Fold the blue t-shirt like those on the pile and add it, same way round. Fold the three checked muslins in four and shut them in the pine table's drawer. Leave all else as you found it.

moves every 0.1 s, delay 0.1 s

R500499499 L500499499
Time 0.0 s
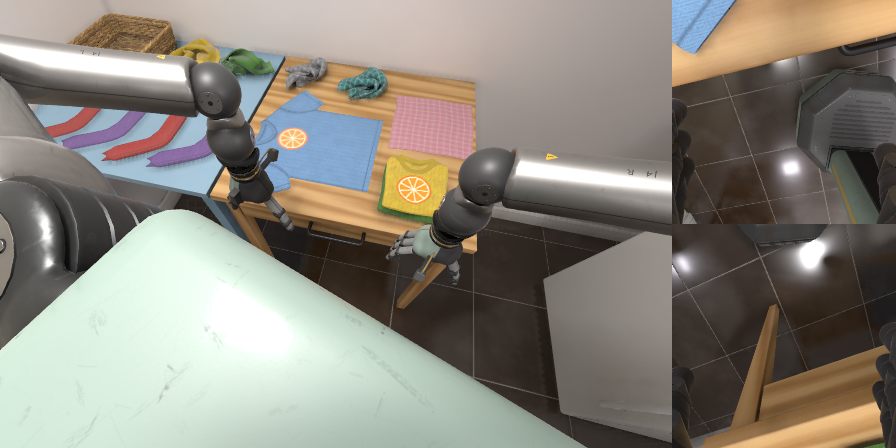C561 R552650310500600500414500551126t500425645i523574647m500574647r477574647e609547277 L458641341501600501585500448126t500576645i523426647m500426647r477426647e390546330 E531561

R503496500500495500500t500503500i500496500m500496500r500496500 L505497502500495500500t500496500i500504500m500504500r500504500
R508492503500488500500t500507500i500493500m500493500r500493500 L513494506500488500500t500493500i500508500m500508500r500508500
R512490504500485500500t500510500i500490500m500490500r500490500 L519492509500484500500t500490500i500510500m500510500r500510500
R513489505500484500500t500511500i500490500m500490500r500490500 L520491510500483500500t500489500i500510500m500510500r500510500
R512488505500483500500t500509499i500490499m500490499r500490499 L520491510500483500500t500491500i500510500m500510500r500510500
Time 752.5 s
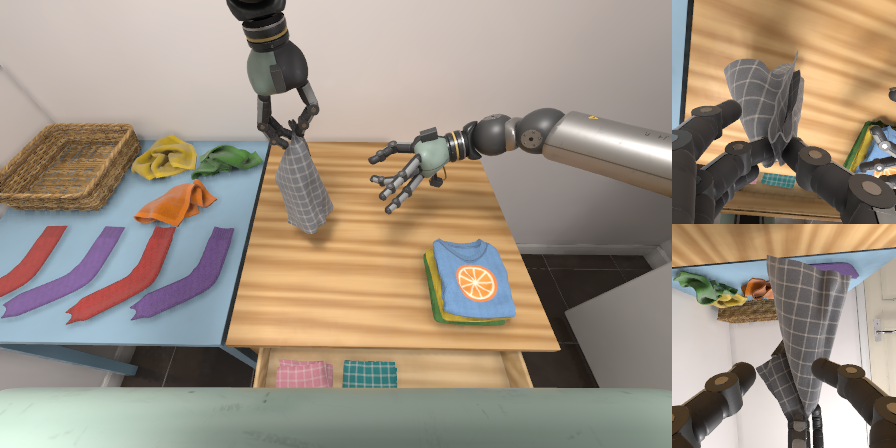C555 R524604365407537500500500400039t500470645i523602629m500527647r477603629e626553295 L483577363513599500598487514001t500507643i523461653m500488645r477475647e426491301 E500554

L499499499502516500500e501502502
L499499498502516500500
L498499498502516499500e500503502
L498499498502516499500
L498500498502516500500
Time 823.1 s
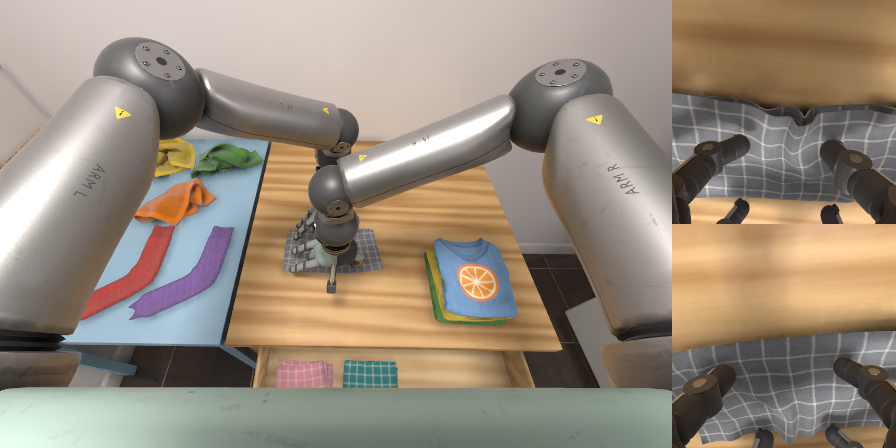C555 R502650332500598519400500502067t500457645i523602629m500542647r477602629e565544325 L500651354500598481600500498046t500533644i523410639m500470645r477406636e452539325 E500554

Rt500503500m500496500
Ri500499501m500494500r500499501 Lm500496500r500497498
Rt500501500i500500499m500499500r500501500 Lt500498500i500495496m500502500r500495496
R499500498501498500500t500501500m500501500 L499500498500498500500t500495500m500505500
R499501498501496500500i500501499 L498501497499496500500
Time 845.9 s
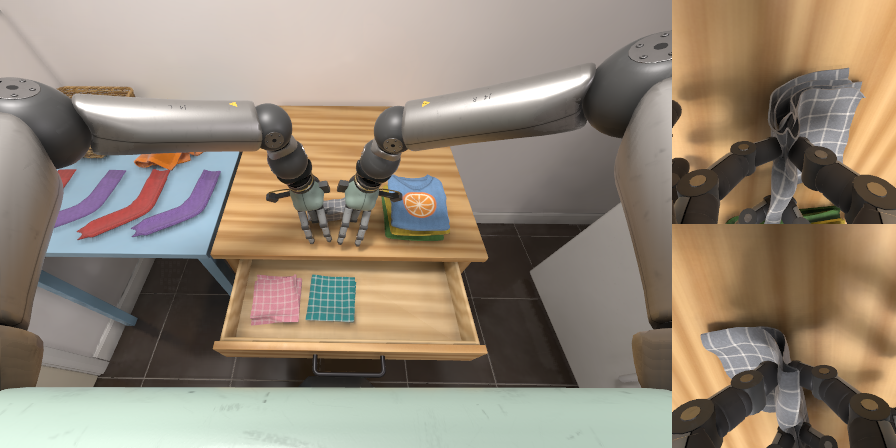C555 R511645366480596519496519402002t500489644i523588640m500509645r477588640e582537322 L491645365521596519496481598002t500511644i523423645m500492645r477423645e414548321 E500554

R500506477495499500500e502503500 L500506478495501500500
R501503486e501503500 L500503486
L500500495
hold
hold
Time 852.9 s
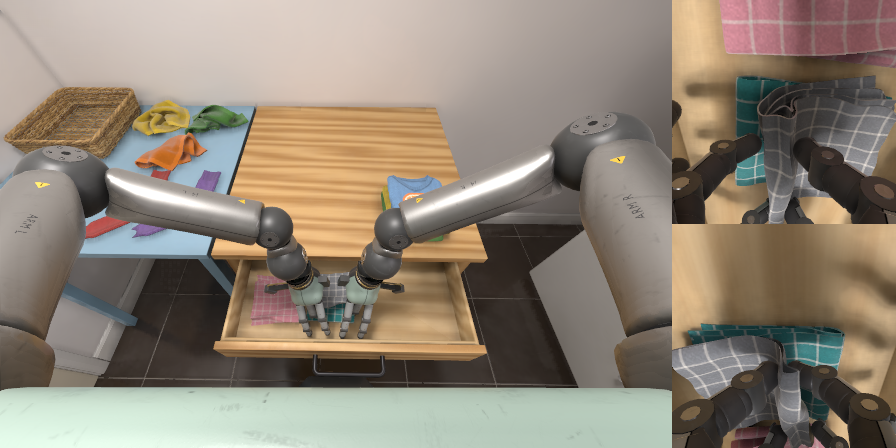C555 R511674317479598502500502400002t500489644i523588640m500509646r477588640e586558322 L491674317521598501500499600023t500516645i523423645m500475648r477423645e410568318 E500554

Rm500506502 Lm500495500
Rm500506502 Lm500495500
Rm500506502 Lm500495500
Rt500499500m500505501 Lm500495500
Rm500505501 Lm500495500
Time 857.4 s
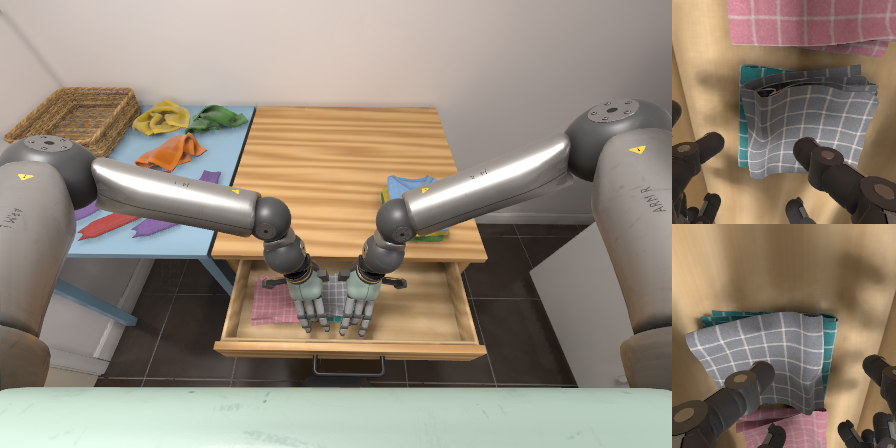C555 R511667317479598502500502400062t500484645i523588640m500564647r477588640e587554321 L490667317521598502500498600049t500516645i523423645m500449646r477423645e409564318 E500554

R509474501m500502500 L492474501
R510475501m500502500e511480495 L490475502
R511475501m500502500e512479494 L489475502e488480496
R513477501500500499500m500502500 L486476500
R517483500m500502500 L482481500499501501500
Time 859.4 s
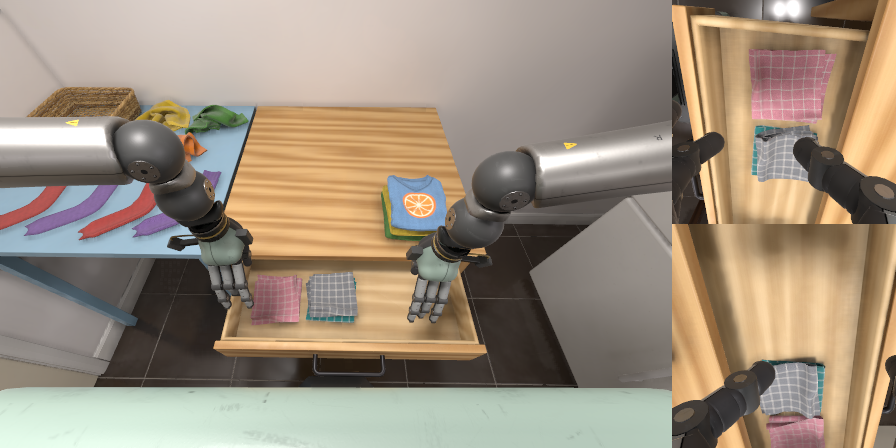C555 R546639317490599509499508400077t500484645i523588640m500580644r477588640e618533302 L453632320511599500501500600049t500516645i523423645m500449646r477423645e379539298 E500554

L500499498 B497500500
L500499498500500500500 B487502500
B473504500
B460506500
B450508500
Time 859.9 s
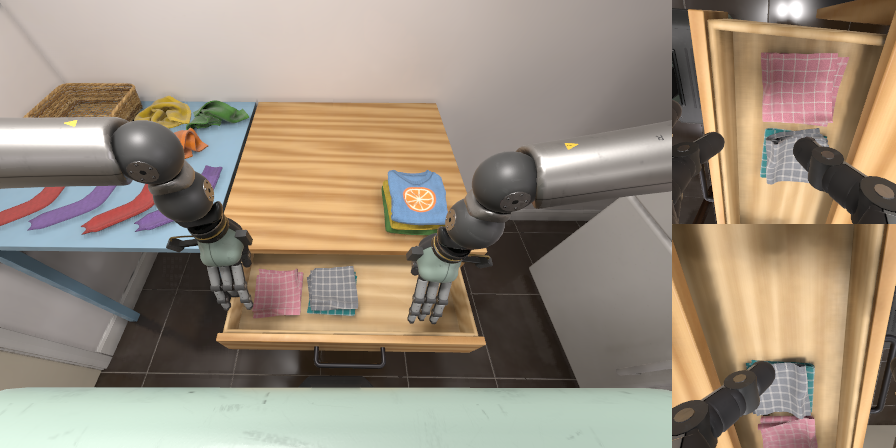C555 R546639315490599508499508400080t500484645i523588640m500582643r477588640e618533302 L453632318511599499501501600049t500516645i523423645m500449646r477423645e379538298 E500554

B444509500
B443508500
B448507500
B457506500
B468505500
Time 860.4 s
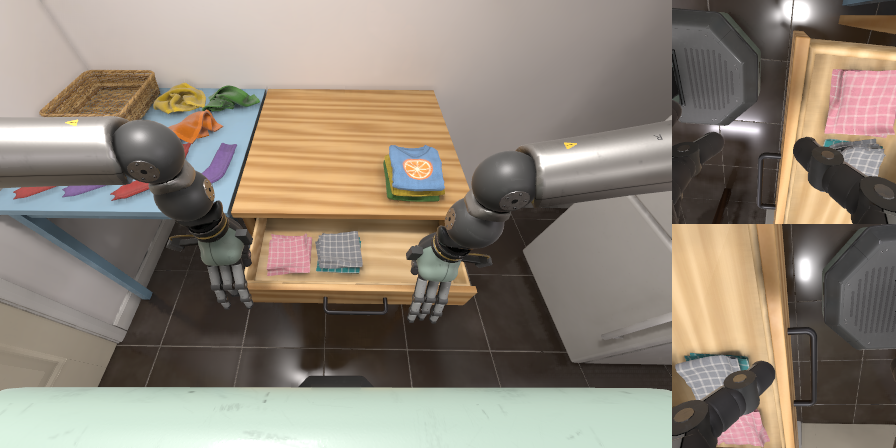C554 R546638317490599509498509400080t500484645i523588640m500582643r477588640e619533306 L453632320511599500501500600049t500516645i523423645m500449646r477423645e380539302 E500554

B482503500
hold
hold
hold
hold
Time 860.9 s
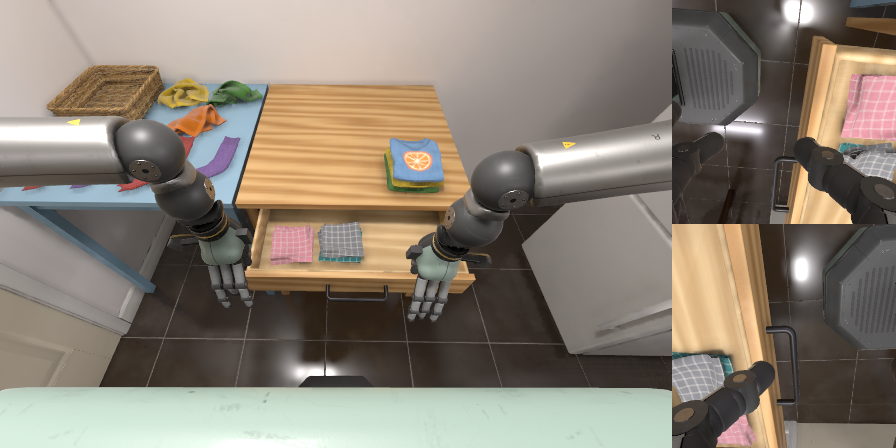C555 R546639317490599508498508400080t500484645i523588640m500582643r477588640e618533302 L453632320511599500501500600049t500516645i523423645m500449646r477423645e380539298 E500554

hold
hold
hold
hold
hold
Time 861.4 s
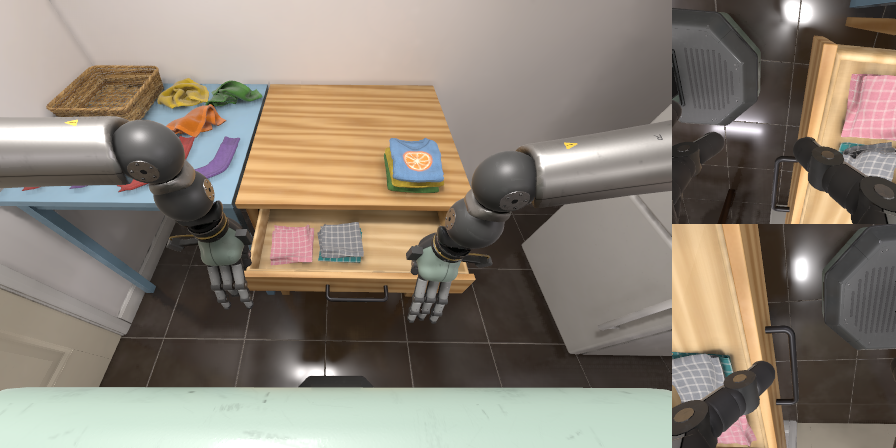C555 R546638317490599509499509400080t500484645i523588640m500582643r477588640e618533302 L453632320511599500501500600049t500516645i523423645m500449646r477423645e379539298 E500554

hold
R495504496502500501500t500503500i500515489m500489504r500514489
R489509493504500501500t500505500m500487504
R487510492505499501500t500505500i500512491
R487510493505499501500t500505500m500494501
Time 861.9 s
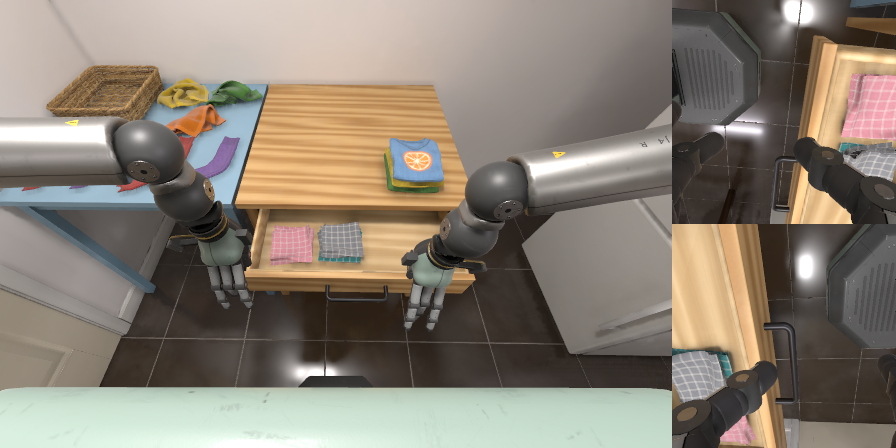C555 R543641315489599512499512401067t500487645i523600631m500572647r477599632e616535304 L453632320511599500501500600049t500516645i523423645m500449646r477423645e379539298 E500554

R488511493505499502500t500505500m500495500
R488511493504499502500t500505500
R488510493504500501500t500504500m500496500
R487510493505500501500m500496500
R487511492505499502500m500496500
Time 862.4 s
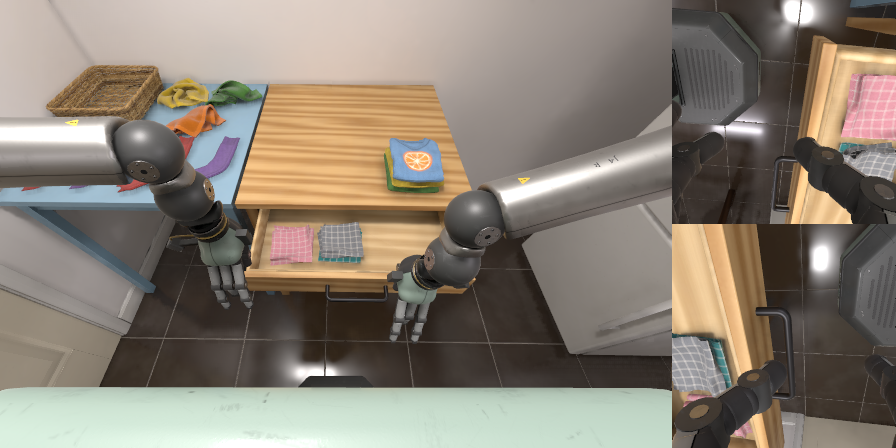C555 R536647312486597520499520402054t500493645i523603629m500565647r477602629e610541310 L453632320511599500501500600049t500516645i523423645m500449646r477423645e379539298 E500554

R488511492505499502500m500496500
R489510493505500501500m500496500
R488510493504500501500m500496500
R488511494505499501500m500496500e483514510
R489512495506499502500m500496500
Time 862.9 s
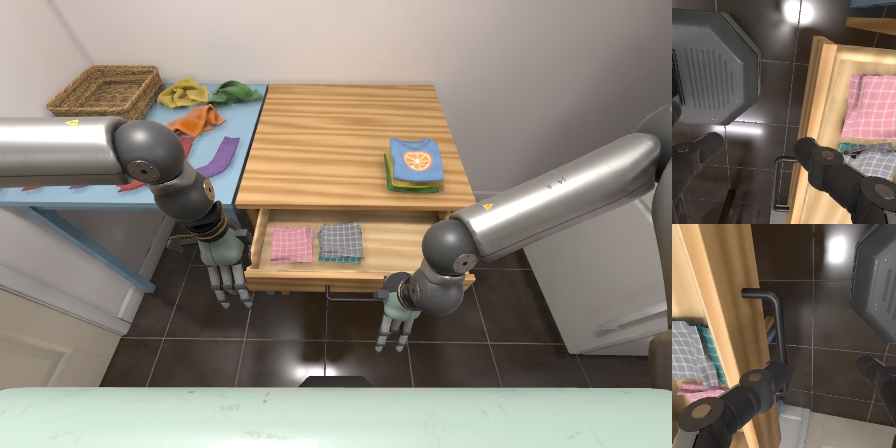C555 R529654309484594529500529404047t500494645i523603629m500559647r477602629e602549315 L453632320511599500501500600049t500516645i523423645m500449646r477423645e379539298 E500554

R490513494506499502500m500496500e493526501
R492514494507499502500m500496500e500533497
R492514496508499502500m500496500e501532496
R491514496507499502500m500496500e500526496
R490514495507499502500m500496500e499522496
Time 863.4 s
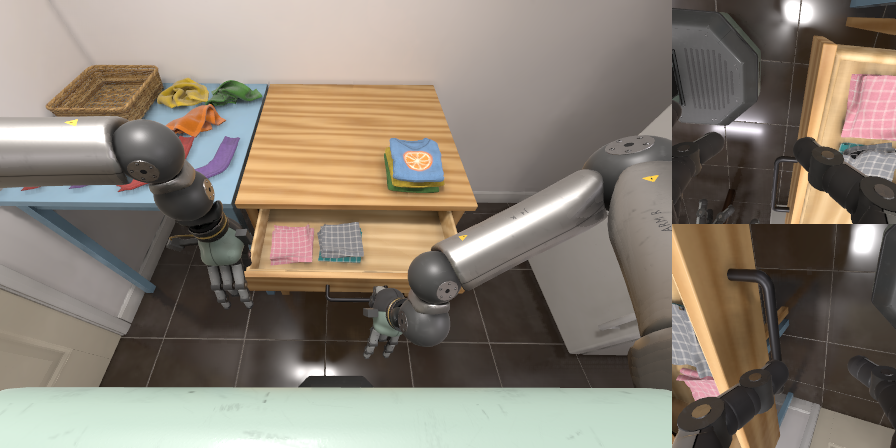C555 R524660308480590539500540408042t500494645i523603629m500554647r477602629e598563316 L453632320511599500501500600049t500516645i523423645m500449646r477423645e379539298 E500554

R490515495508499502500m500496500e498517497
R490514495507499502500m500496500
R491513495507499502500m500496500e473493514
R492511496505499502500m500496500e483498508
R496508499503500501500m500496500e508512494
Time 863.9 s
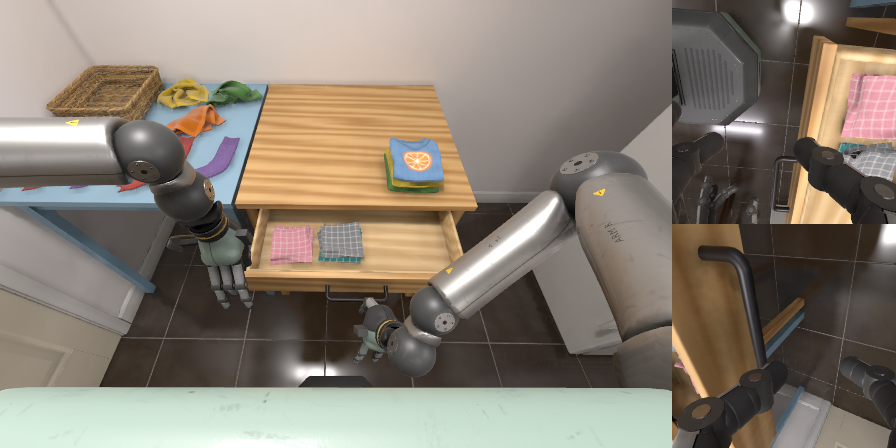C555 R518670305476583551501553415036t500494645i523603629m500547647r477602629e592570318 L453632320511599500501500600049t500516645i523423645m500449646r477423645e379539298 E500554

R496506499502500502500m500495500e520528483
R496505499503499502500m500495500e520539476
R501507501504499501500m500495500e515542473
R501511503506500501500m500495500e501541478
R498515503507500501500m500495500e491537484
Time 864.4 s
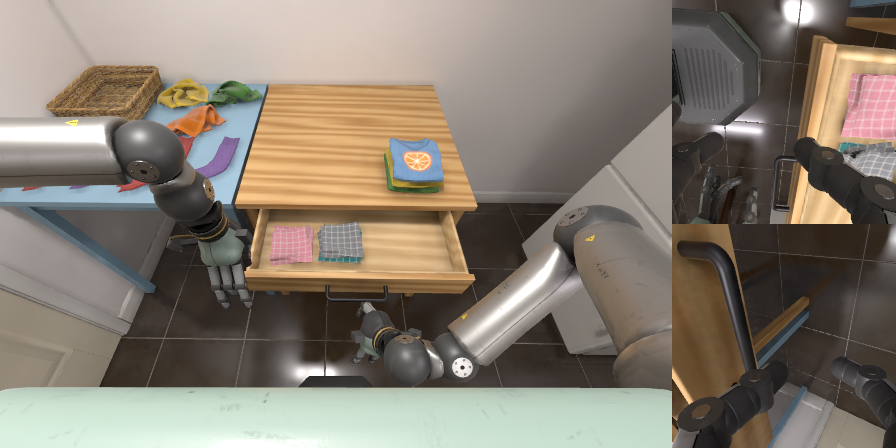C555 R517674305475580554501556417030t500494645i523603629m500542647r477602629e599586308 L453632320511599500501500600049t500516645i523423645m500449646r477423645e379539298 E500554

R497515506506499501500m500495500e496526484
R498512507505500501500m500495500e503516487
R500506504m500495500e504508492
R500501501501500501500m500495500e502501498
Rm500495500e502499500
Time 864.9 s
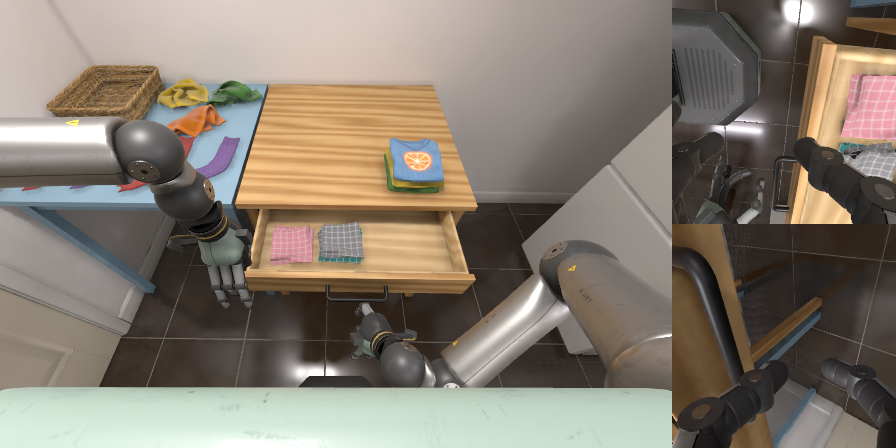C555 R517680308475575561500563422023t500494645i523603629m500535647r477602629e598599300 L453632320511599500501500600049t500516645i523423645m500449646r477423645e379539298 E500554

Rm500495500
Rm500494500
R500499498m500494500
Rm500494500
Rm500494500
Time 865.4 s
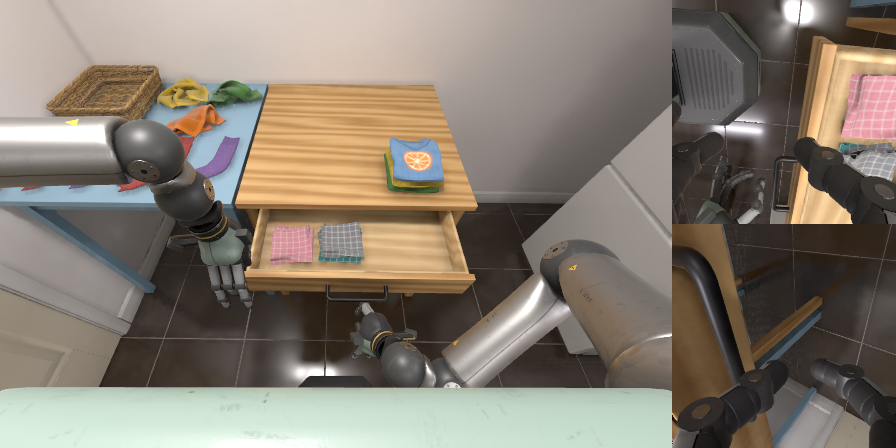C555 R517680309474575561500563422014t500494645i523603629m500526647r477602629e598599300 L453632320511599500501500600049t500516645i523423645m500449646r477423645e380539298 E500554

Rm500494500
Rm500494500
Rm500494500
Rm500494500
Rm500494500
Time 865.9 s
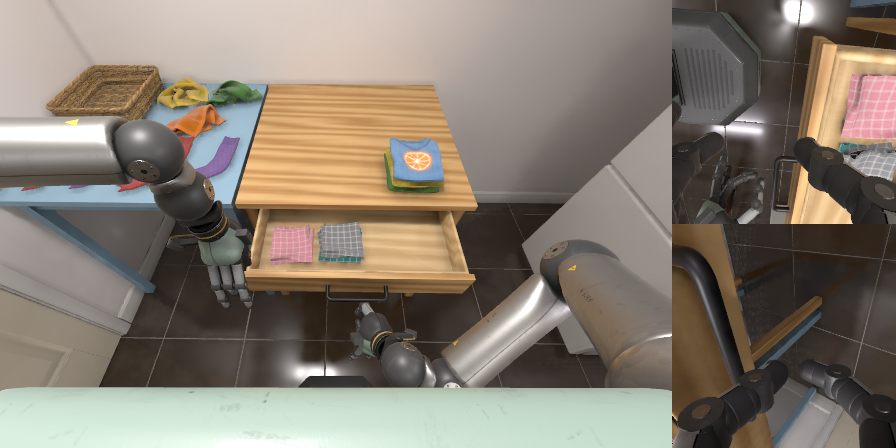C555 R517680309474575561500563422006t500494645i523603629m500518647r477602629e598599300 L453632320511599500501500600049t500516645i523423645m500449646r477423645e380539298 E500554

Rm500494500
Rm500494500
Rm500494500
Rm500494500
Rm500496499
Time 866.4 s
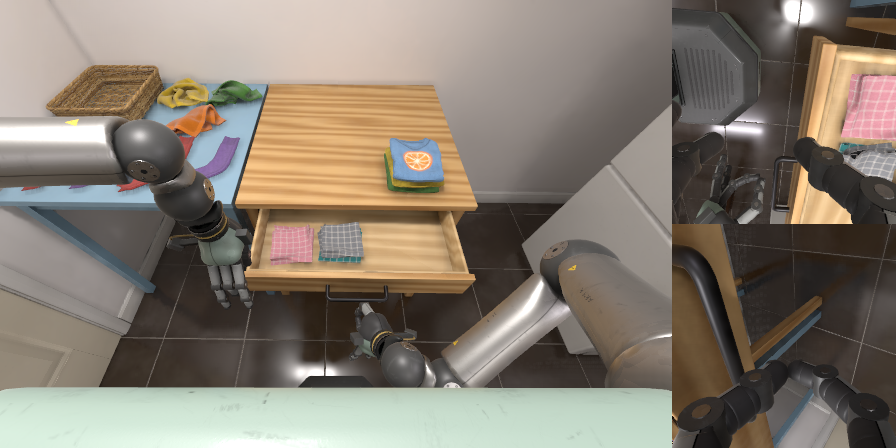C555 R517680309474575561500563422000t500494645i523603629m500510647r477602629e598599300 L453632320511599500501500600049t500516645i523423645m500449646r477423645e380539298 E500554

R500499500t500508496i500498502m500488494r500499501
R500499502t500506498i500494505m500491496r500494505e507499496
R501499504t500504499m500495498e511500493
R501499505t500503499i500494505m500495498r500494505e512500492
R500499506i500494504m500495498r500495504e512500492
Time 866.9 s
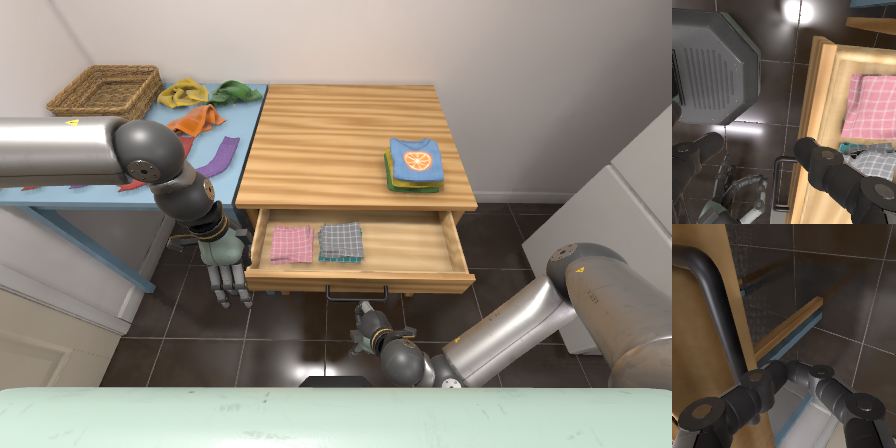C555 R517680310474575561500563422000t500494645i523598633m500508647r477597633e600599299 L453632320511599500501500600049t500516645i523423645m500449646r477423645e380539298 E500554

R500499506t500503498r500495504e511500492
R501499504i500497502m500495498r500495503e509500493
Ri500498502r500497502e505499496
Ri500498501m500496498
Rt500502499i500498501
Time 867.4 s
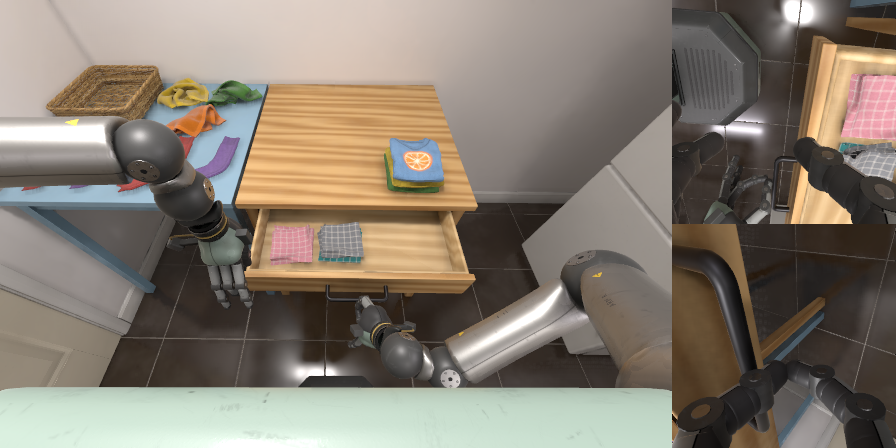C555 R517680313474575561500563422000t500494645i523592637m500508647r477591638e605599295 L453632320511599500501500600049t500516645i523423645m500449646r477423645e379539298 E500554

hold
R500499501
R499499506501500500500e506500495
R500500511e508501493
R500500515501500500500t500507496i500501499m500485492r500501500e509500493
R501500518502500500500t500513492i500499501m500471483r500499501e509499494
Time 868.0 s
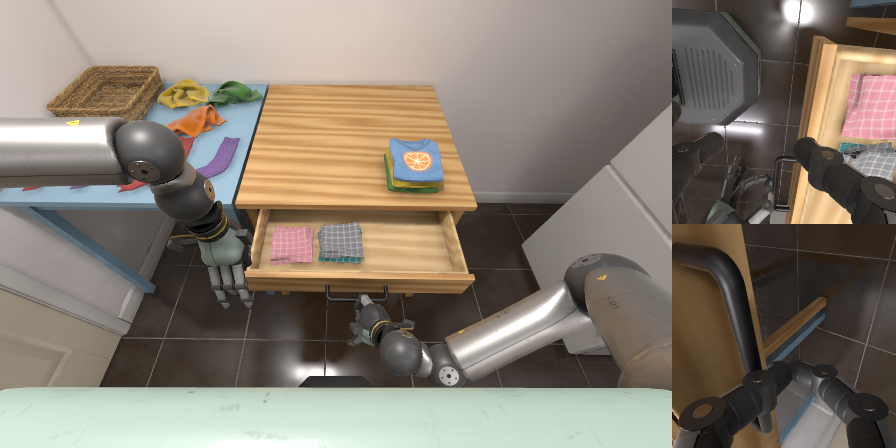C555 R516680315474575561500563422000t500498643i523590638m500511647r477591638e606599294 L453632320511599500501500600049t500516645i523423645m500449646r477423645e379539299 E500554

R501501521t500516488i500495503m500462474r500495503
R501501521501501500500t500514489i500494504m500463475
R501501521t500511491i500493504m500465477r500493504
R501501520501500500500t500504496i500493504m500473485r500493504
R501501520t500498500i500493504m500483492r500493504
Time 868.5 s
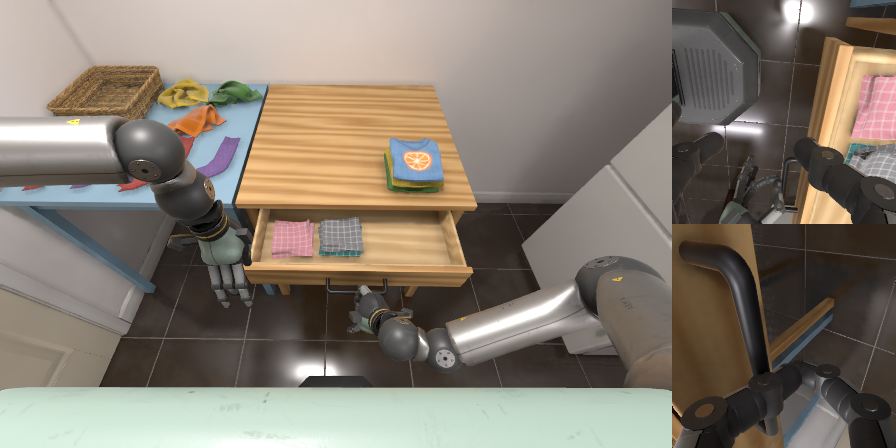C555 R516680322474574562500564424000t500503638i523585641m500511646r477587641e609598293 L453632320511599500501500600049t500516645i523423645m500449646r477423645e380539299 E500554

R501501520501501500500t500495501i500493503m500488495r500493504
R501501521502501500500t500503496m500475485r500495502
R501500521t500509492i500498501m500467476r500498500
R501500521t500508493m500468477
R501500521501501500500t500507494m500469479r500500499
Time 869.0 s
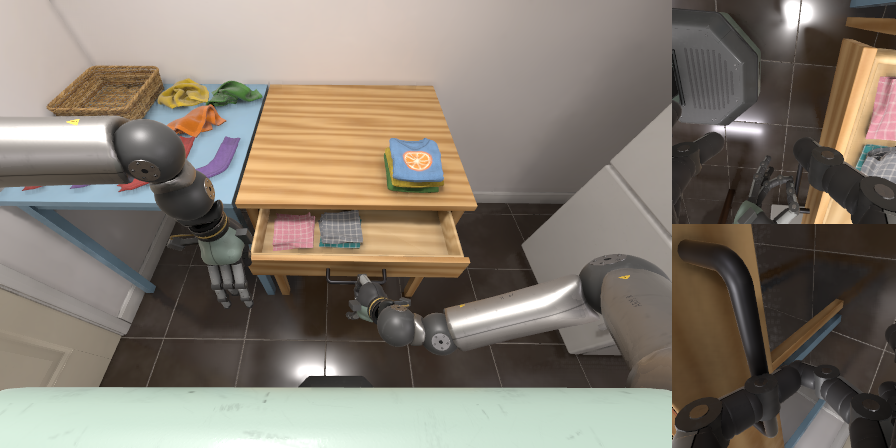C555 R516680328474572564500566425000t500502636i523577645m500510646r477578645e610597293 L453632320511599500501500600049t500516645i523423645m500449646r477423645e380539299 E500554

R501500521t500506495r500500501
R501500521501500500500m500470480r500500501
R501500521502500500500
R501499520r500499500
R501499521m500470481
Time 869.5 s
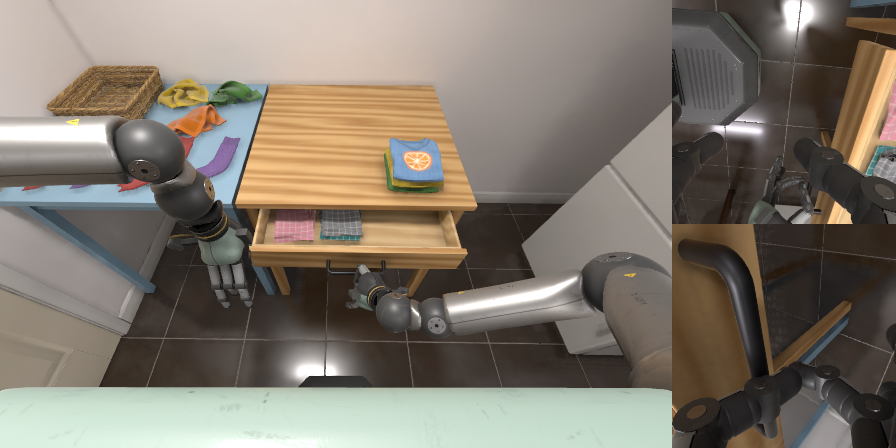C555 R516680336474571565501567426000t500503634i523577646m500510644r477578645e610597294 L453632320511599500501500600049t500516645i523423645m500449646r477423645e380539299 E500554

R500499522501501500500t500506496
R500500521
R500500521
R500499521501500500500
R500499521
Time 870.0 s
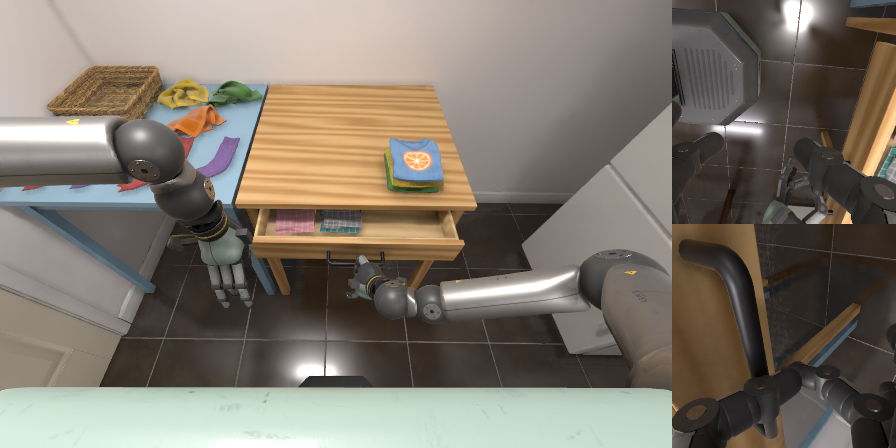C555 R516680343474571566500568427000t500502634i523577646m500510644r477577645e609596295 L453632320511599500501500600049t500516645i523423645m500449646r477423645e379539299 E500554

R500500521
R500500521
R500499521501500500500
R500500521t500506495
R500500521e494497507
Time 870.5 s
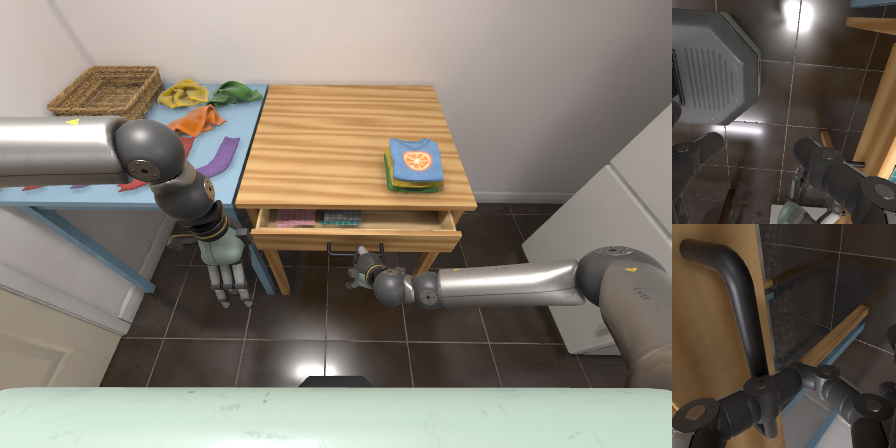C555 R516680351474570567501569428000t500502634i523577646m500510644r477577645e608596296 L453632320511599500501500600049t500516645i523423645m500449646r477423645e379539299 E500554

R499499521501501500500
R499499521
R499499521t500506496
R499499521
R499499521
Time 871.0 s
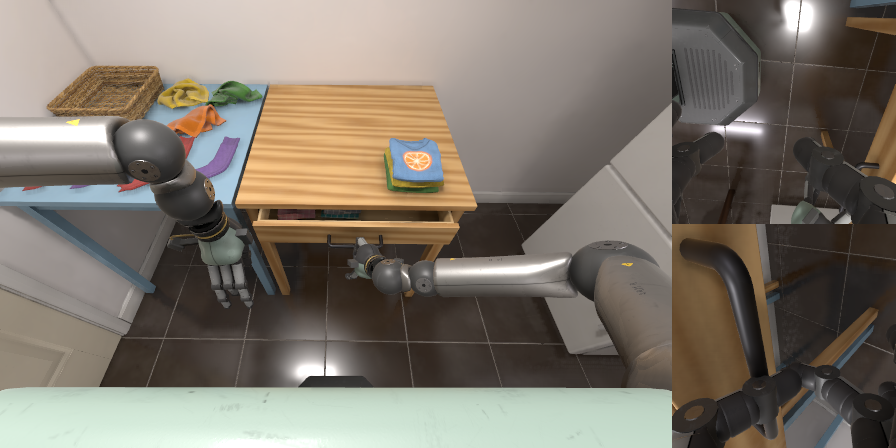C555 R516681358474569568500570429000t500502633i523577646m500509644r477577645e606595298 L453632320511599500501500600049t500516645i523423645m500449646r477423645e379539299 E500554

R499499521501500500500
R499499519
hold
hold
R499499507
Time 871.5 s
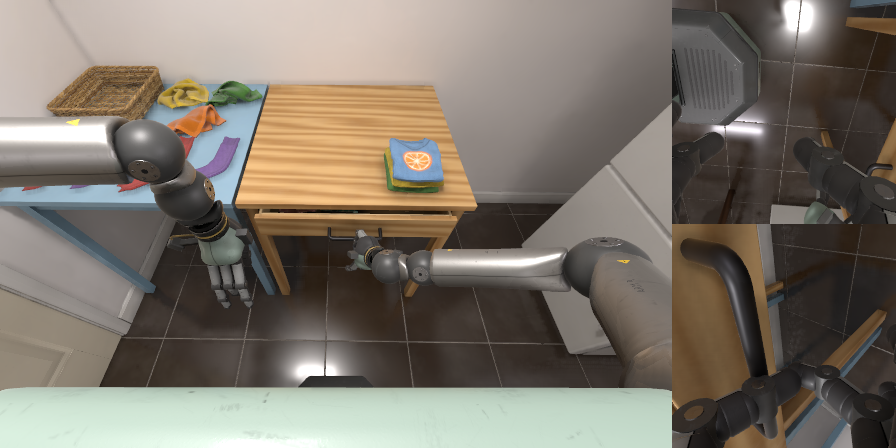C555 R516680364474568568500571429000t500502634i523577646m500509644r477577645e605595299 L453632320511599500501500600049t500516645i523423645m500449646r477423645e379539299 E500554

hold
hold
Rm500470482
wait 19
R499499508
R499499509
R499500511501500500500
R499500512
R499500512
R499500512
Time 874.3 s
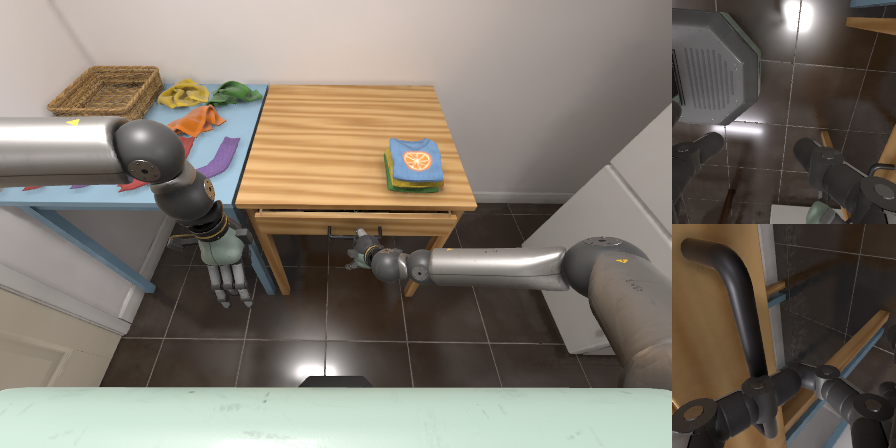C555 R516681366474568569500571430000t500502633i523577646m500509644r477577645e604595300 L453632320511599500501500600049t500516645i523423645m500449646r477423645e379539299 E500554

R499500512501500500500
R498500512
R498500512
R499499512501500500500
R499499511
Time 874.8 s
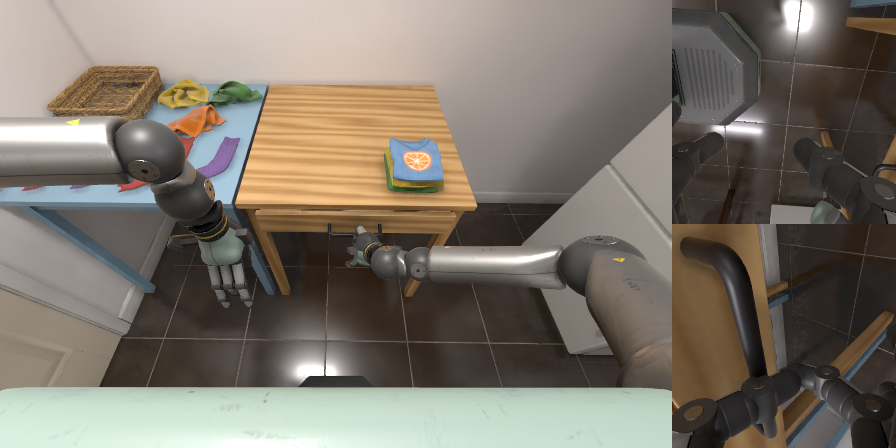C555 R516681368474567569501572431000t500502633i523577646m500509644r477577645e603595300 L453632320511599500501500600049t500516645i523423645m500449646r477423645e379539299 E500554

R499499512
R499499512501501501500
R499499512
R499499512
R499499512
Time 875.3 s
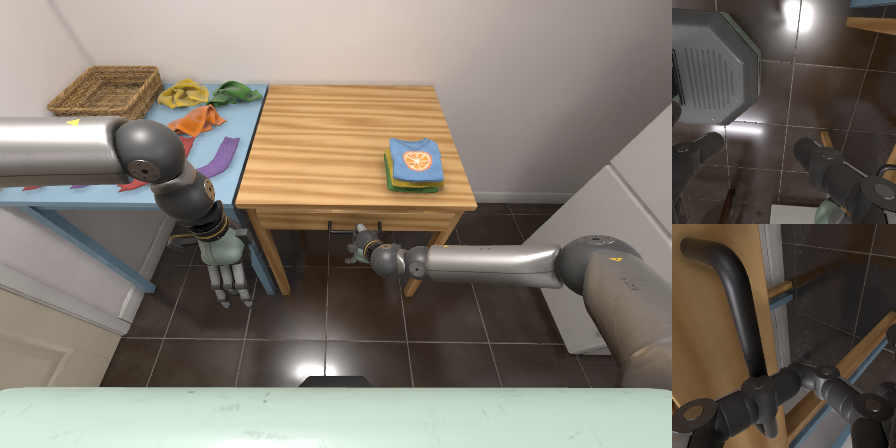C555 R516681371474566571500573432000t500502633i523577646m500509644r477577645e603595300 L453632320511599500501500600049t500516645i523423645m500449646r477423645e379539299 E500554

R499500512501500500500
R499500512
R499499512
R499499512501500500500t500507496
R499499512
